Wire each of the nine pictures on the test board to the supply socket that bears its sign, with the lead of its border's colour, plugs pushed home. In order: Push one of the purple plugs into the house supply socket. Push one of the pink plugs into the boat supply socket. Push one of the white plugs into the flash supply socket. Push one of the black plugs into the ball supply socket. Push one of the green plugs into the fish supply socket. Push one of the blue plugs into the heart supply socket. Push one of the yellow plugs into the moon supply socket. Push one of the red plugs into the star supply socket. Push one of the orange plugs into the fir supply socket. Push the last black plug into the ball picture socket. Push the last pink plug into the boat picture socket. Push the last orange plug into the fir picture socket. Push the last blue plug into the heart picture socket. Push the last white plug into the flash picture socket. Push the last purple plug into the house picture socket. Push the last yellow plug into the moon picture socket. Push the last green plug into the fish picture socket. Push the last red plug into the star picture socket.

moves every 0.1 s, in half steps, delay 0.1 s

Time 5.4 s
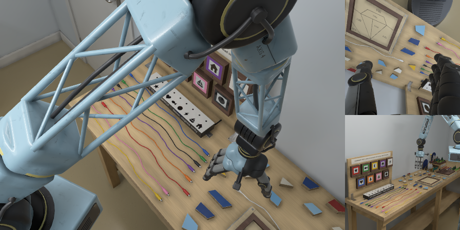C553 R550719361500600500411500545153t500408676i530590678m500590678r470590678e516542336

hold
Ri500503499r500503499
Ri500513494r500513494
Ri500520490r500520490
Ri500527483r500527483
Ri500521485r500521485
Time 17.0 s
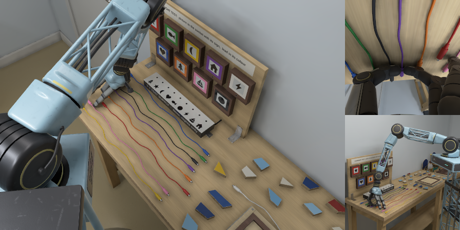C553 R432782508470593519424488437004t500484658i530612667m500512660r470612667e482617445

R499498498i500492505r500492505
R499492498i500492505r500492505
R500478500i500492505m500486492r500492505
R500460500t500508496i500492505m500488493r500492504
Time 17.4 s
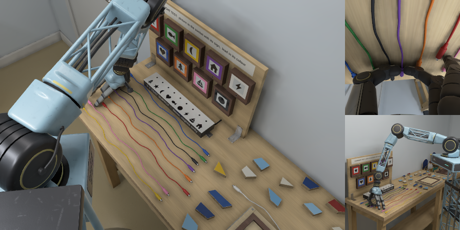C553 R432781508469593519424488437004t500484658i530606671m500512660r470604672e482615444

R500460500t500505497i500493504m500491495
R499478498t500504498m500493496r500496502
R500494500i500498501r500496501
Rr500497501
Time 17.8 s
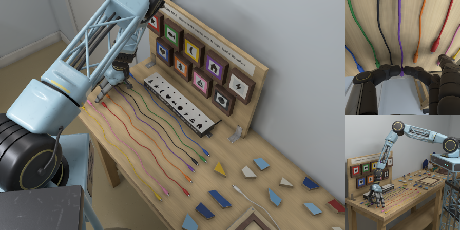C553 R432775508469593519424488437004t500484658i530598675m500512661r470597676e482611443

hold
hold
R508492494498496494500t500505497i500500499m500491495r500502499
R520482487496492486500t500508495i500501499m500487492r500504498
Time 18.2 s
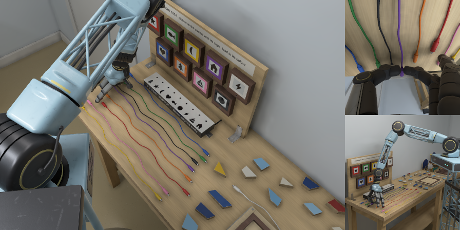C553 R432775508469593519424488437004t500484658i530598675m500512660r470594676e482610443

R535462477493484476500t500511494i500499500m500483490r500502499
R552448466490478463500i500498501
R568438455485472452500t500513492m500480487r500499501e378396516
R580436447479470447500t500515490i500498501m500477485e386410509
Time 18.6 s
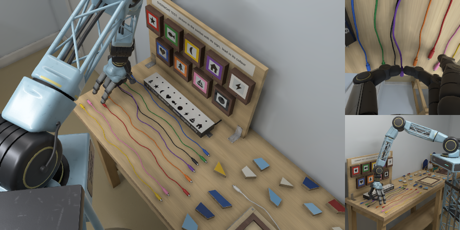C553 R441767502486598511431499428004t500484659i530597675m500512660r470597675e465592446

R592440444474472443500t500517488m500474482r500498501e380430510
R598450442473474441500t500519487m500472480e368454515
R599460439472476439500t500521485m500470477e363480521
R602466437471478438500i500499500
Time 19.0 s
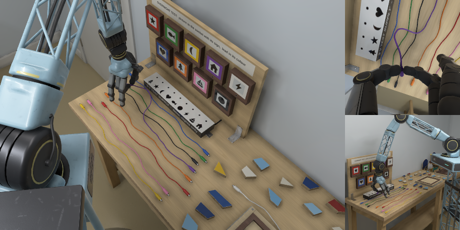C553 R463755488528596494451509413004t500484659i530595676m500511660r470594676e441582448

R607470437471480438500m500470478
R608472435471482438500t500522483m500472480
R609474437472484439500t500520486m500476485
R609476437474486443500
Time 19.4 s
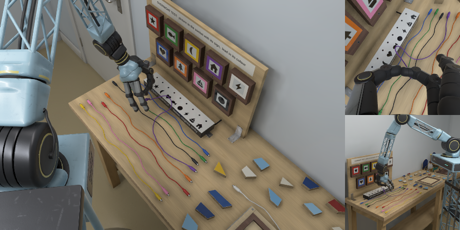C553 R483750477561578485465509407000t500487658i530594676m500504655r470594676e419588453

R615484438476490449500
R618494443479492454500t500520486
R617506452485496462500m500475483
R574508470490498478500
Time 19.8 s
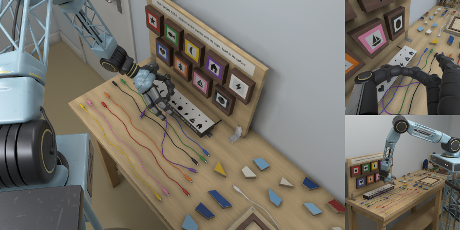C553 R507746465583552480474504403000t500487659i530594676m500504656r470594676e411606459

R528504488496500491500t500518487i500494503m500479486r500494502
R502500499t500514490i500491503m500484490r500491503
Rt500510492i500491503m500489493r500491503
Rt500506494i500491503m500494497r500491503
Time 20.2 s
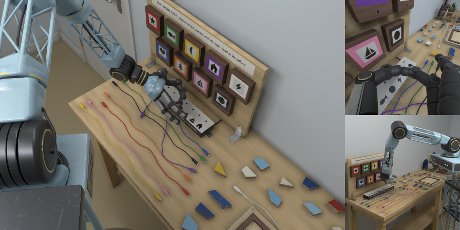C553 R514747463587545479475503403000t500487659i530588679m500504656r470588679e410609460

Rt500504496i500492503m500499500r500492503
R494500499498496504500t500501497i500503499m500502501r500503499
R487498499497492509500t500495499i500522491m500510503r500518493
R474498498493482519500t500490500i500537481m500517504r500534483
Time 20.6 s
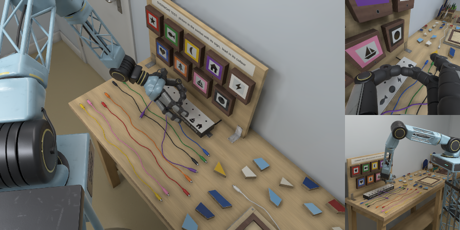C553 R513747463586547480476502403000t500486658i530584680m500506656r470584680e410608459

R462498497489474531500i500533480
R449498495488466539500t500494500i500522485r500518489
R445496496488462547500t500498500m500502501r500512491
R441498494489462553500r500510493
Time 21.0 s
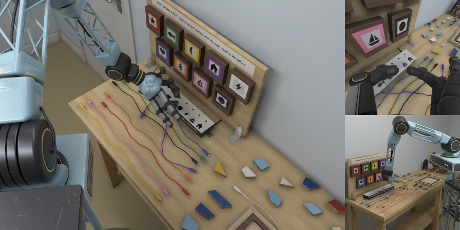C553 R504747462577564492497492400021t500477658i530622659m500521660r470616664e409594455

R440500496491466559500t500501500i500501499m500499500r500507494e563402461
R444506499490468562500
R450512504490470562500
R453522512488468558500m500499500e553480489
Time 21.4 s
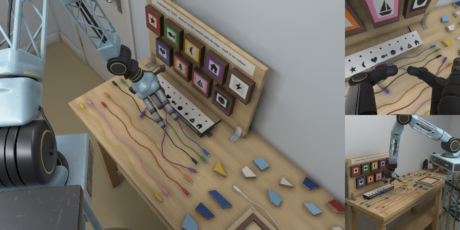C553 R491749462547588502525489404020t500477658i530624657m500521660r470624657e421578448

R454530518487464552500e526512507
R458538520479458545500t500501500m500498500e502540521
R461542524476454540500m500499500e490558528
R458542523473450535500e485570532
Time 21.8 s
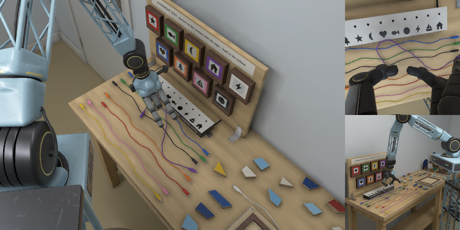C553 R480756466511599496557490418018t500478658i530625657m500519660r470624657e422584451

R456542524470450534500
R459542522472454533500
R464540522472458530500
R472534516478466524500
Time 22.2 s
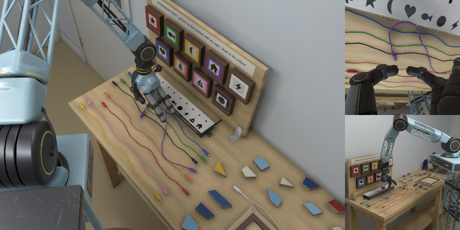C553 R472763469495598479580491440018t500478658i530625657m500519660r470624657e420600457

R479526512483476518500
R487516506492488510500
R497510502
R500504500
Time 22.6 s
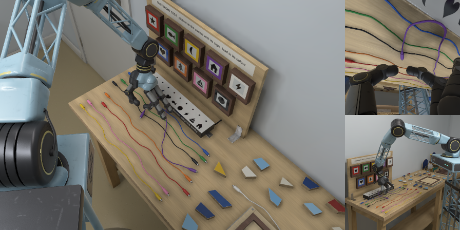C553 R468768471489594468589495454018t500478658i530625657m500519660r470624657e421607459

R500502500
hold
R500500500498500501500
hold
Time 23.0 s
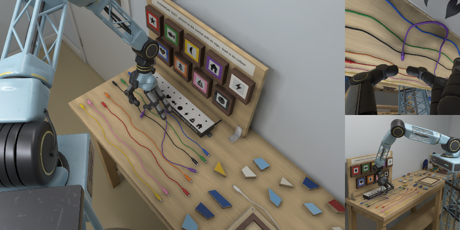C553 R468769471488594468589495454018t500478658i530625657m500519660r470624657e421607459

R500500500500500500500
hold
hold
R501512497503498498500
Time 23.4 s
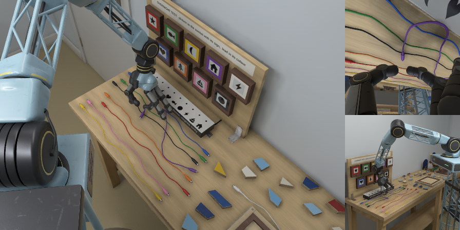C553 R468769471488594467589495454018t500478658i530625657m500519660r470624657e421607459

R500528493508498494500
R499546488512496492500
R498558489513496491500
R499552496510496493500
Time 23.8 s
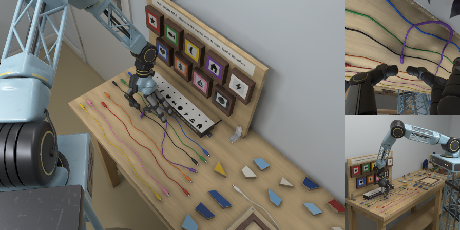C553 R468777469493596474590494456018t500478658i530625657m500519660r470624657e422610460

R503536505
R507518514
R509508518
R507502514
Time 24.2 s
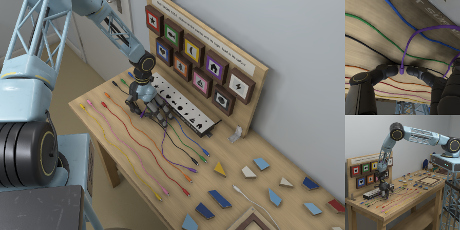C553 R469782471495597475590494457018t500478658i530625657m500519660r470624657e423614461

R503502505
R499504498
hold
hold
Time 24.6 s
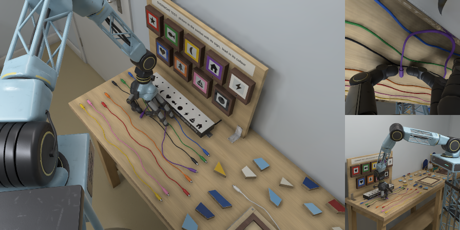C553 R470782472495597476590494457017t500478658i530625657m500519660r470624657e423615461

hold
R497500499
hold
R497500499
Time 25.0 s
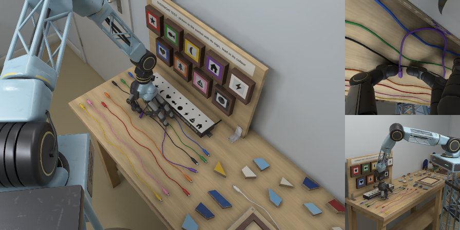C553 R469782472495597476590494457018t500478658i530625657m500519660r470624657e423614461

hold
hold
hold
R500500500t500503500m500497500
Rt500504500m500495500
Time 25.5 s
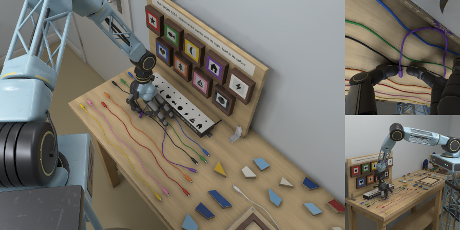C553 R469782472495597476590494457017t500479658i530625657m500519660r470624657e423614461

Rt500504500
Rt500504500m500495500
Rt500500501m500495500
Rt500498500m500495500
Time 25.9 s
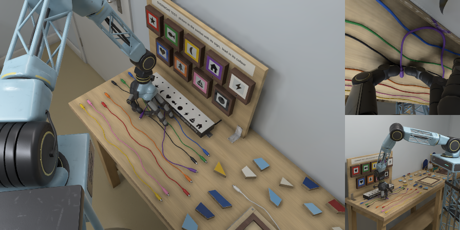C553 R469782472495597476590494457008t500483658i530625657m500514660r470624657e423614461

Rm500495500
Rm500495500
Rm500495500
Rm500495500
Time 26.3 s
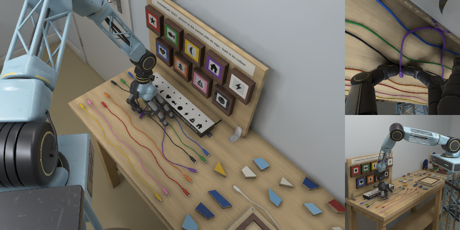C553 R469782472495597476590494457005t500481658i530625657m500509660r470624657e423614461

Rm500495500
Rt500503499m500497498r500500501
Rt500507497i500495504m500492495r500496503
Rt500510496i500493506m500488492r500493506
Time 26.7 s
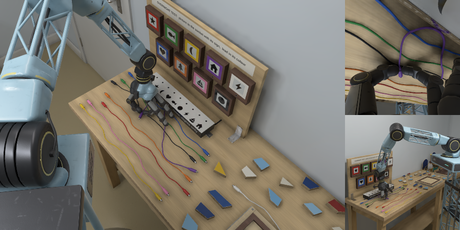C553 R469782472495597476590494457004t500481658i530623658m500508660r470624658e423614461

Rt500510495i500492506m500486491r500493506
Rt500510495i500492506r500492506
Ri500492506r500492506
Ri500492505r500492505
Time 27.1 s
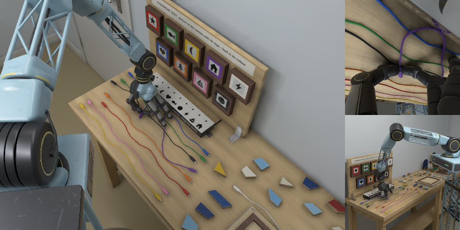C553 R469782472495597476590494457004t500481658i530615664m500508660r470614665e423614461

R500498500i500492505r500492505
R500490500i500492505r500492505
R499476498i500492505r500492505
R499460498i500492505r500492505
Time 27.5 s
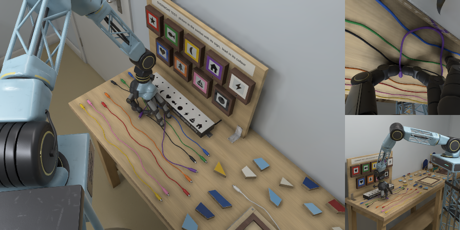C553 R469780472495597476590494457004t500481659i530608669m500508660r470604671e422612461

R500460500t500510495i500492505r500491504
Ri500492504r500494503
R500496500i500491504r500495502
hold
